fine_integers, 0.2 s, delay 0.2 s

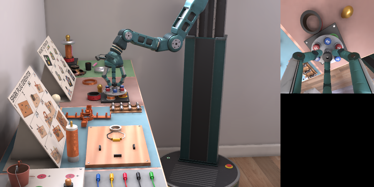R 413 -382 882, 0 0 -100, -79 62 0, 32, tips 0 -24 151, 21 12 152, -22 13 152. Base. Camera 2236 277 1470, -91 -26 -31, -28 96 1
41272,-38167,88220,13762,-28215,-7,3223,0,-2422,15089,2067,1193,15158,-2178,1258,15180,0,0,0

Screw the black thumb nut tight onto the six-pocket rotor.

41199,-38049,88167,21431,-22899,-13,3431,0,-2556,15187,2165,1292,15158,-2264,1349,15177,0,-2,-1
